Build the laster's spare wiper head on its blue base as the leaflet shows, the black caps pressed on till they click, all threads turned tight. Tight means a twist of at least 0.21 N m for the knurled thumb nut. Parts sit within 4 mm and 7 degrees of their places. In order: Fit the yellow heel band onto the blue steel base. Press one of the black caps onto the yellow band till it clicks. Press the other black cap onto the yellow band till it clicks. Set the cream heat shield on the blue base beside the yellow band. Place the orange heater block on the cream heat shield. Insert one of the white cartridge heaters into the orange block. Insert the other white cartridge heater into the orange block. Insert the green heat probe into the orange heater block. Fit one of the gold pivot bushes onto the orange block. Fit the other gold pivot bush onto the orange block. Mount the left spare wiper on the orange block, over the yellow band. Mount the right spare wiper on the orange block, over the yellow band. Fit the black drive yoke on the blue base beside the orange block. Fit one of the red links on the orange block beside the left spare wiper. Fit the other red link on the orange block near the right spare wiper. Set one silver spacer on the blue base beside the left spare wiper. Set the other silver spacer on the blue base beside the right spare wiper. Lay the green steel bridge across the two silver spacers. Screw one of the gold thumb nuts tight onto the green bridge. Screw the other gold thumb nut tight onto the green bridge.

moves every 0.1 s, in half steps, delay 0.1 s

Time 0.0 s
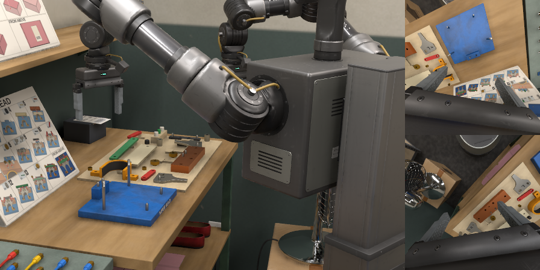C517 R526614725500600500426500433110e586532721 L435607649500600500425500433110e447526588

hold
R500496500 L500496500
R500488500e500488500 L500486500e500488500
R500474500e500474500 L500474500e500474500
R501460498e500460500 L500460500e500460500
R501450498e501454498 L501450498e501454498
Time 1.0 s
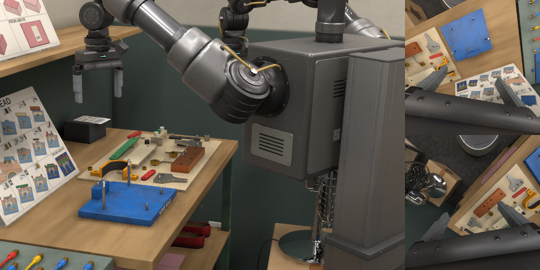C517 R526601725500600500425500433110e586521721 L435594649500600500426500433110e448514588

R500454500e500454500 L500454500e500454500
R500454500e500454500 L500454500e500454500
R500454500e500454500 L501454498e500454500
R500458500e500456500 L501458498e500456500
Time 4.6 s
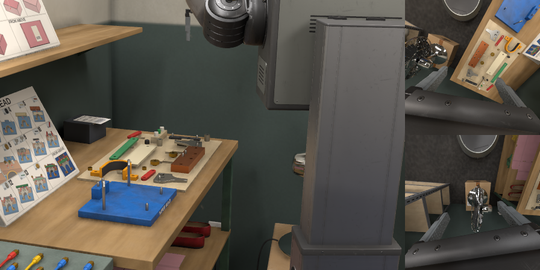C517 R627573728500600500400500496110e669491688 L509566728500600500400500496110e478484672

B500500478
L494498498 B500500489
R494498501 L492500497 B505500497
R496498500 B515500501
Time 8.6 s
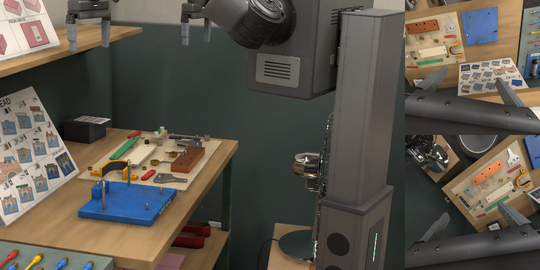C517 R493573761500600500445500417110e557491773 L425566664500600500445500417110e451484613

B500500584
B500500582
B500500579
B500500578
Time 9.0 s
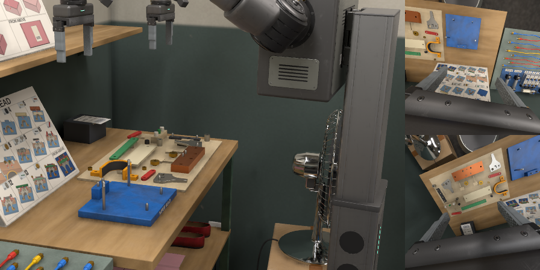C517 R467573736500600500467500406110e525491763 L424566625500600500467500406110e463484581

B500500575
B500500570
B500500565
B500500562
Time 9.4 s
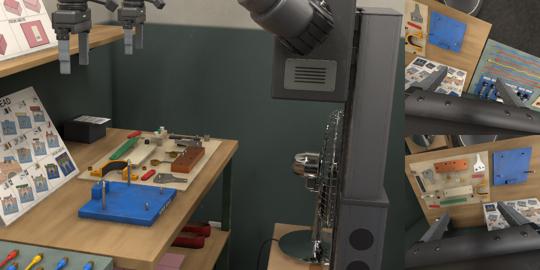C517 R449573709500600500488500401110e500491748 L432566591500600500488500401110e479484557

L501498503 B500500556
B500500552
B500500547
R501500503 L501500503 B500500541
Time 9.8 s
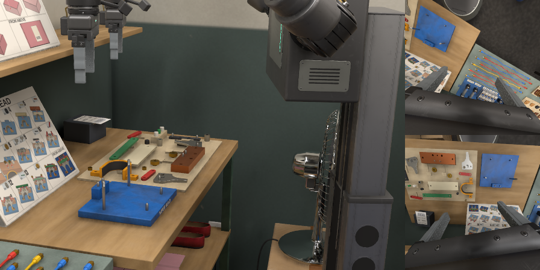C517 R441572686500600500504500400110e483491732 L442565568500600500504500400110e495484541

B500500535
B500500529
B500500523
R501500503 B500500516
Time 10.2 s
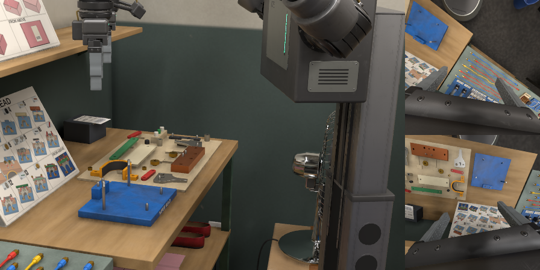C517 R437572672500600500514500401110e474491722 L450566555500600500514500401110e506484532

R502500504 L498500503 B500500510
hold
hold
R502502504
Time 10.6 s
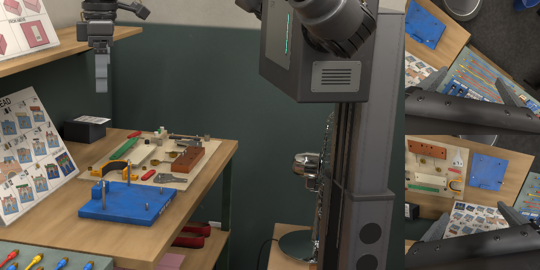C517 R436573669500600500517500401110e472491718 L452566551500600500517500401110e510484530

R513512520e505498522
R528526542e509504549
R544544569e511516579
R555556588500498500500e516528598
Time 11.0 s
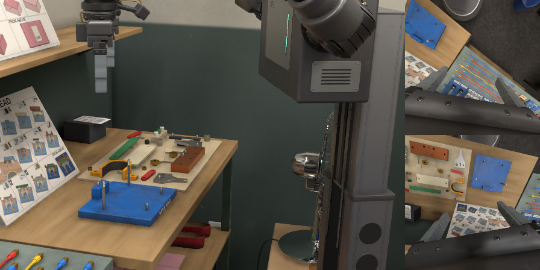C517 R440576674500600500516500401110e473491723 L452566551500600500517500401110e510484530

R563564602e521536608
R566566604500498500500e528540608
R567564602500498500500
R567564600 L502500497
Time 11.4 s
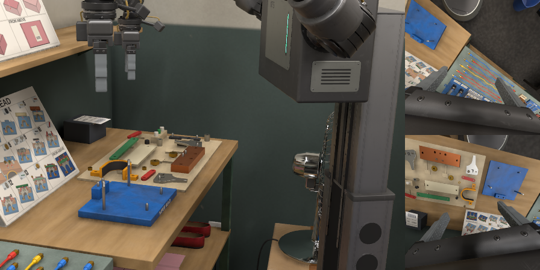C517 R452589694499600500518500402110e477497743 L452566552500600500516500401110e510484530

R566564601501498498500
R566564601
R563562598500498500500e559552590
R559560593500498500500e563550583
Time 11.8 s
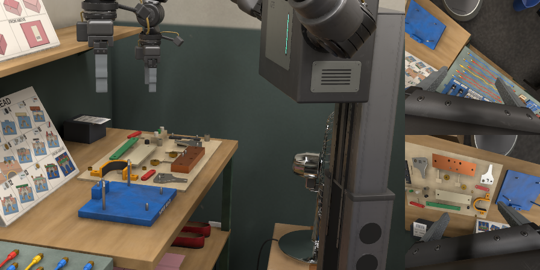C517 R465601714500600500519500402110e485508763 L452566551500600500517500401110e510484530

R550548575500498500500
R535534553
R520518527
R506506509
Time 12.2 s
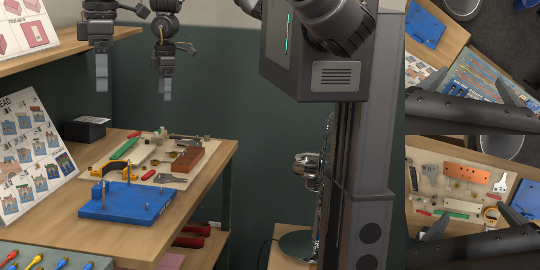C517 R474610727500600500520500402110e497517777 L452565552500600500517500401110e510484530

hold
hold
hold
R493482496500494500500
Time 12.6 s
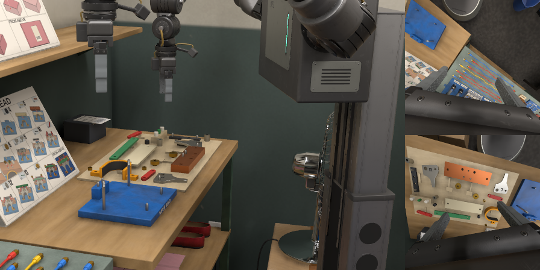C517 R474611727500600500520500402110e498518778 L452566551500600500517500401110e510484530

R483474486500486500500
R461504468500472500500 L500500500
R445552453500458500500
R432586442500444500500e419546434
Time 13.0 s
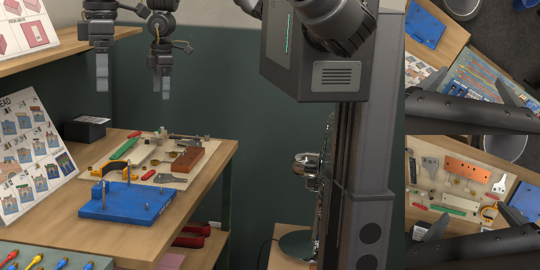C517 R470610724500600500533500406110e495516775 L453565552500600500517500401110e510484530

R428594442500436500488e423562434
R431598441500428500500
R432596442499428502500
R433598441499428502500e442574423
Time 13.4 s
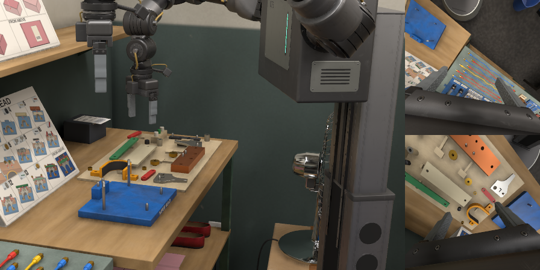C517 R456628712501600500570500429098e479526761 L452566552500600500517500401110e510484530

R432596442499432502500
R437594446499442502500
R444588454499452502500
R463574472499468502500
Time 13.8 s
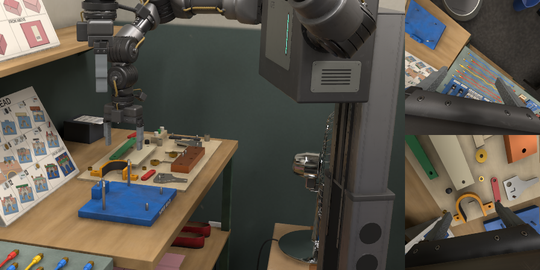C517 R443647701501600500594499465098e469539745 L452566552500600500517500401110e510484530

R484556488501480503500
R497532498
hold
hold
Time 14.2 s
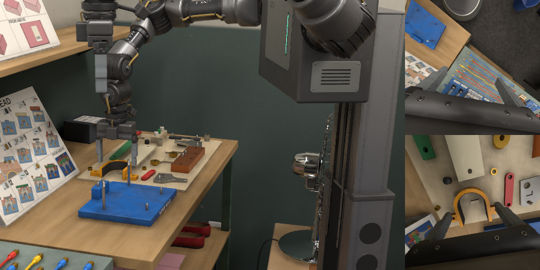C517 R439657699500600500597500477098e466547737 L452566552500600500517500401110e510484530

hold
hold
R500514500
R500526500
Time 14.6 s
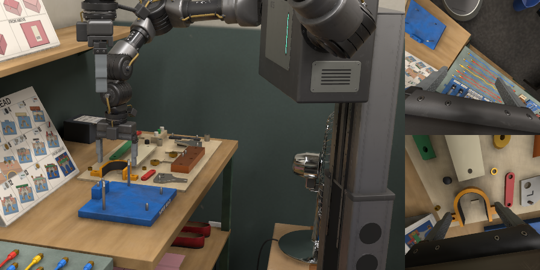C517 R439657699500600500597500477098e466548737 L452566552500600500517500401110e510484530

R503530499e504530498
R500522500e504526500
Re505518503
R499504502
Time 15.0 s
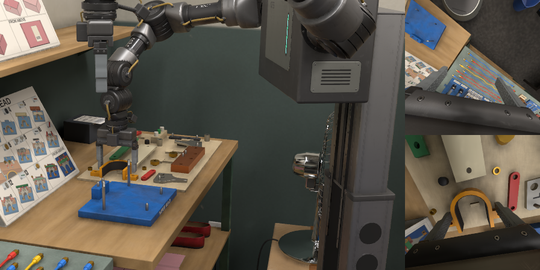C517 R440662699500600500597500477098e466552737 L452566552500600500517500401110e510485530

hold
R500500500500500500460
R501500498500500500460
R501500498500500500460
R500500500
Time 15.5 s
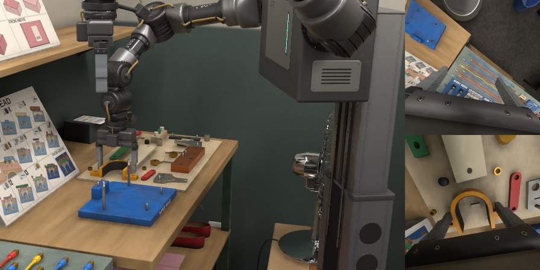C517 R439662699500600500597500477097e467553737 L452566552500600500517500401110e510484530

R500498500498500499460
R500498500500500500490
R500500500500500500490
R500500500500500500490
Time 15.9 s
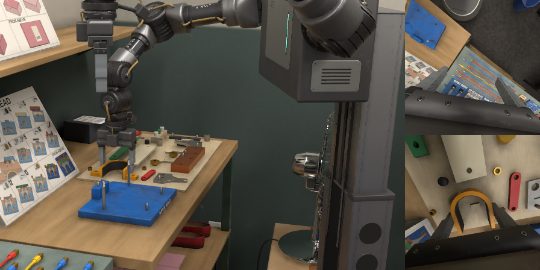C517 R440662699500600500597500477081e467553737 L452566552500600500517500401110e510484530

hold
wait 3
R501476498500494500500
R503450492500488500500
R510420473499472502500
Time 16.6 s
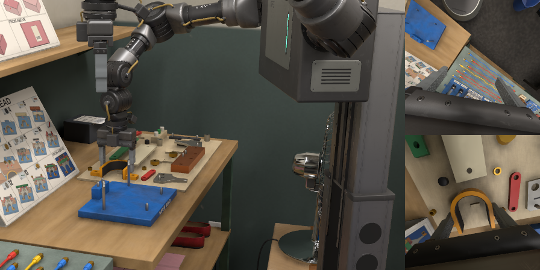C517 R440661699500600500598500478081e467553737 L452566552500600500517500401110e510484530

R525406450500454500500e488432490
R537410419500438500500e478434460
R548430395501428498500e474448433
R554450382501420498500e472458413
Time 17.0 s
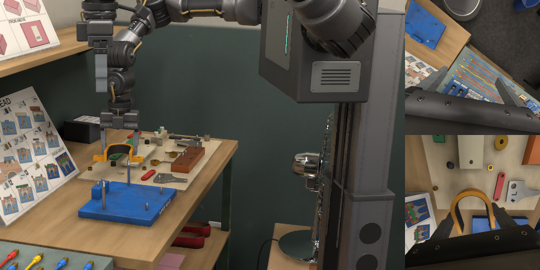C517 R444645690499600499600501506081e465541736 L452566552500600500517500401110e510485530

R557462377500416500500
R557468377500416500500
R557476377500418500500
R557490377500420500500
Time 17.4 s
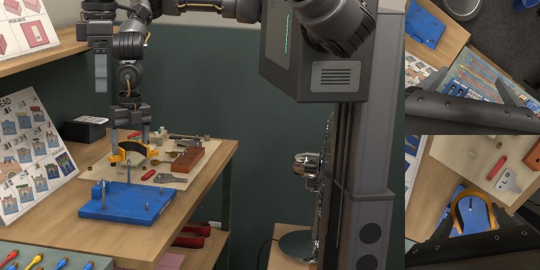C517 R454637666500600500581500558081e460534717 L452566552500600500517500401110e510484530

R557514382500424500500e499508379
R546552406500434500500e506532394 Le500504500
R527578439500446500500e508552420
R512576470497464501500e507554459
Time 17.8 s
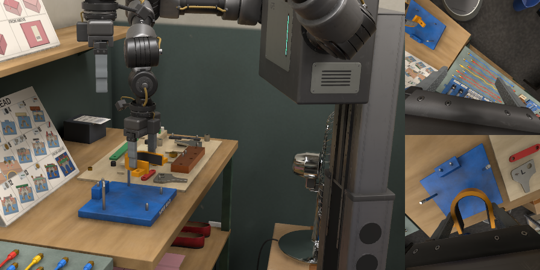C517 R465639644500600501542499591081e459536694 L452566551500600500517500401110e510485530

R505560489497480501500e506542480
R502532501497492501500
hold
R502500501500500500500
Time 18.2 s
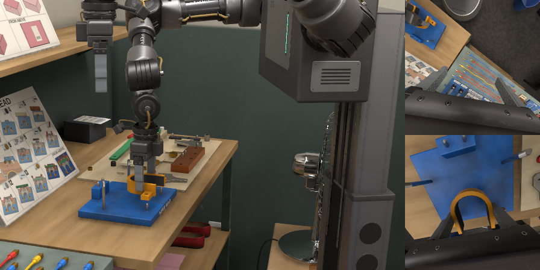C517 R466651639500600500525500597081e461544687 L452566552500600500517500401110e510485529

hold
hold
R499502502
R499506502
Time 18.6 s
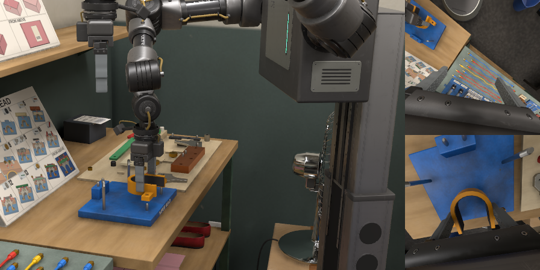C517 R467652639500600500525500597081e461544688 L452566551500600500517500401110e510485529

R500510500
R500510500
R500510500
R502510501
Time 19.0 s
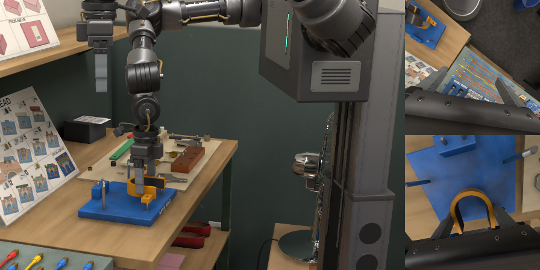C517 R466653640500600500525500597081e461545687 L452566552500600500517500401110e510485529

R502512501
R502512501
R500510500
R500510500
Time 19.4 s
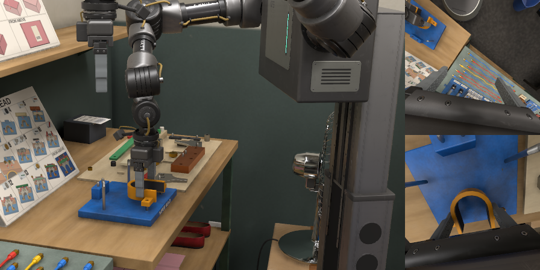C517 R467656640500600500525500597081e461547687 L452566552500600500517500401110e510485529

R500510500
R500512500
R500510500
R500510500
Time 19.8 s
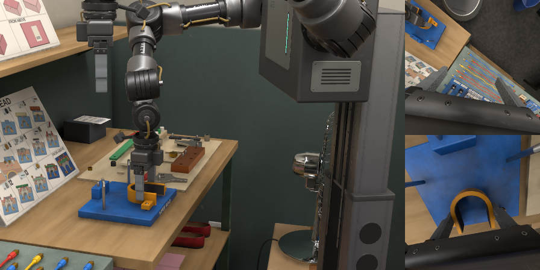C517 R466658640500600500525500597081e461549687 L452566552500600500517500401110e510485529

R500508500
hold
R500498500
hold
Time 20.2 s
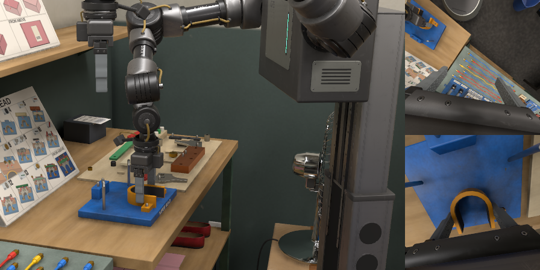C517 R466659640500600500525500597081e462550686 L452566552500600500517500401110e510485529

hold
hold
hold
hold
R500500500500500500511
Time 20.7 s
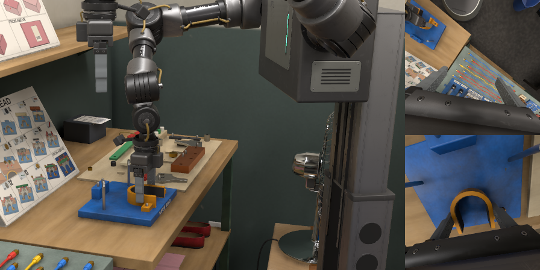C517 R466659640500600500525500597081e461550687 L452566552500600500517500401110e510485529

hold
hold
hold
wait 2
R500474500
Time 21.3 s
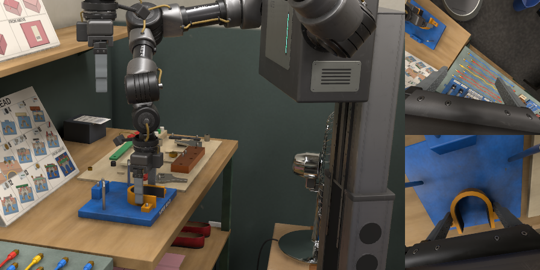C517 R466659640500600500525500597092e461550687 L452566552500600500517500401110e510485529

R500448507502498501500
R498432537502494501500
R496440576500490500500
R491464611500488500500
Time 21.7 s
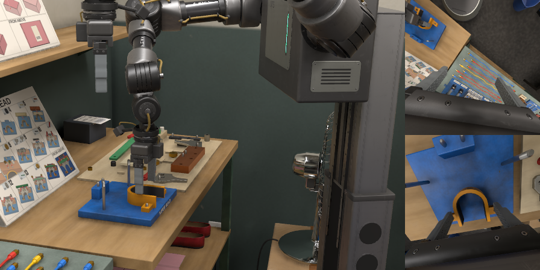C517 R466651642499600500523500597092e460544690 L452566551500600500517500401110e510485529

R489488628500486500460e498492629
R489504636501484498460
R489508636501482498460
R489508636500480500460e528508641
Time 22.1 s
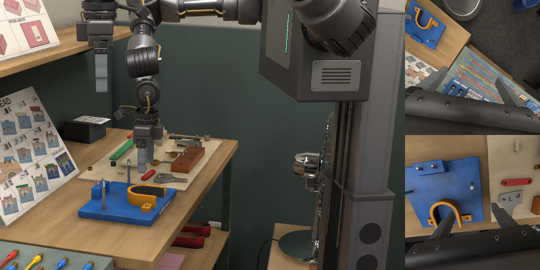C517 R464647665499600500514500599075e460540714 L452566552500600500517500401110e510484529

R489506636500480500472e539508644
R489504636500480500500e551514639
R489504636500478500500e558508628
R491506637500478500500
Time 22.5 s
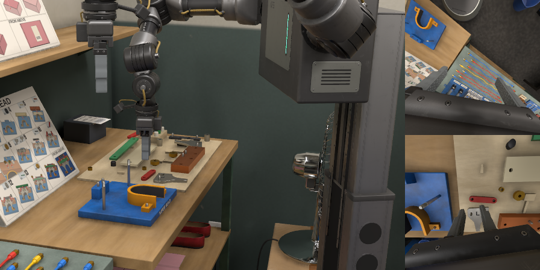C517 R462648692500600500500500600033e467541741 L452566551500600500517500401110e510485530

R489506633502478501500e569504608
R489506633502478501500e574510600
R490506634502478501500e573502587
R488504637500480500500
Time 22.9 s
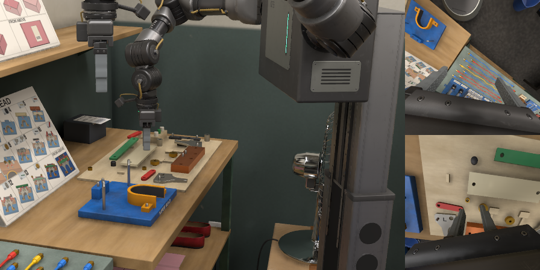C517 R460649719500600500485500599033e480543763 L452566552500600500517500401110e510485529

R488506637500480500500e569502566
R488506634500480500500e568508558
R489506636502480501500e558500547
R489504636502482501500
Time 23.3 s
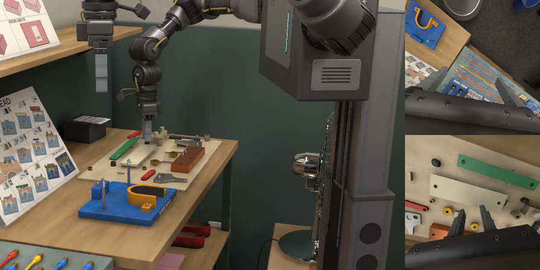C517 R458650746500600500471500596033e494543777 L452565552500600500517500401110e510484529

R489506633502484501500
R488512623500486500500
R491526606500488500500
R495538571502490501500
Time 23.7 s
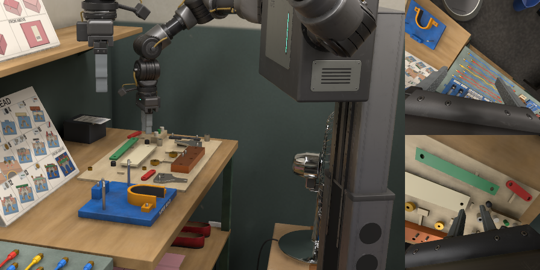C517 R456652772500600500461500592033e502543783 L452566552500600500517500401110e510484529

R497544534502494501500
R498530506e494524494
hold
hold
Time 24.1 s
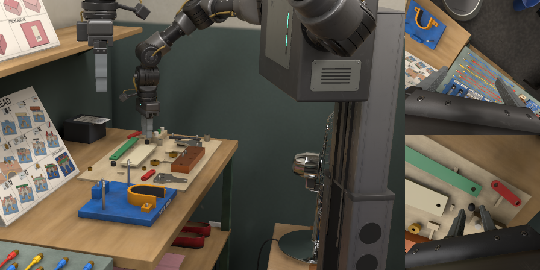C517 R455659781500600500456500590033e501547781 L452566552500600500517500401110e510485529

R500498500
hold
R500508500
R502520497
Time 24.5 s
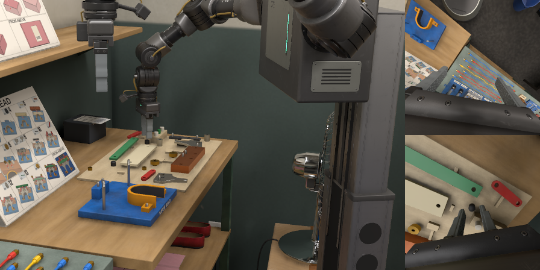C517 R455659781499600500456500590033e501548782 L452566552500600500517500401110e510485530

R504528498
R503526499
R500518500
hold
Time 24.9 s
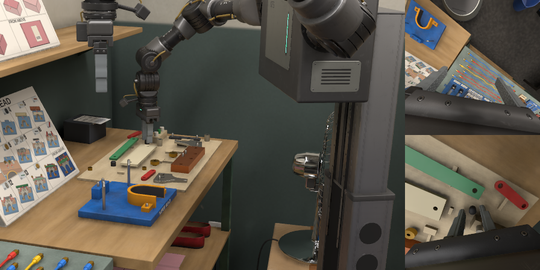C517 R455664781500600500456500590033e500550780 L452566552500600500517500401110e510485529

hold
hold
R500500500500500500467
hold
hold
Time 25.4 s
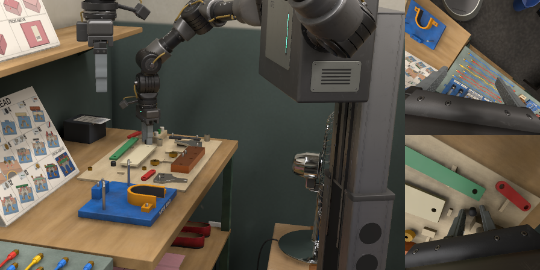C517 R455665781500600500456500590033e500551780 L452566552500600500517500401110e510485529

hold
hold
hold
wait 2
R501476498
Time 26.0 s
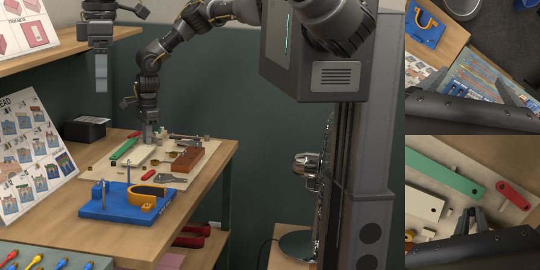C517 R455665781500600500456500590016e499551780 L452566552500600500517500401110e510485529

R502450494
R504428472500496500500
R507424440500492500500
R509446404501488498500
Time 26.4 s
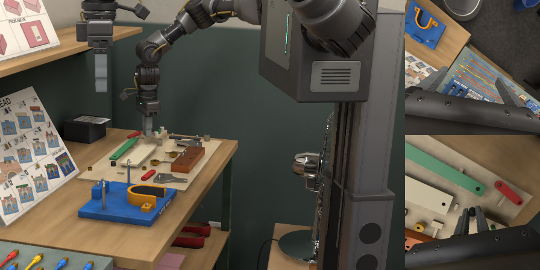C517 R456655778499600500455499589016e502547783 L452566552500600500517500401110e510485530

R510472376501486498500
R511492360499486497500e459500471
R511498357498484499500e447502461
R511500360498484499500e443502456
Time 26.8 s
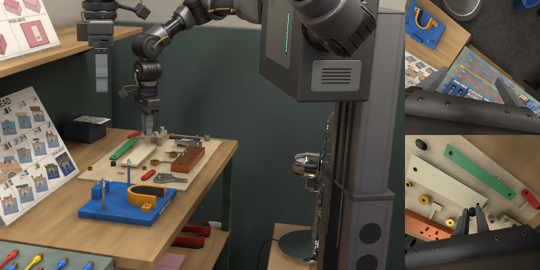C517 R458650753500600501447499585016e500544781 L452565552500600500517500401110e510484529

R513498361500482500500e438508448
R513496361500482500500e431510434
R513498357500480500500e425512421
R512498358498480499500e426512412
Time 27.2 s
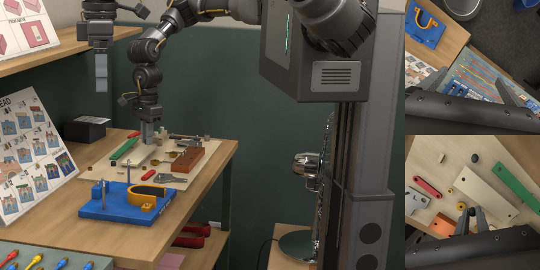C517 R460649726499600501437499578016e487545771 L452565552500600500517500401110e510485529

R512498358498480499500
R513496361500480500500
R513496361500480500500
R513496361500480500500
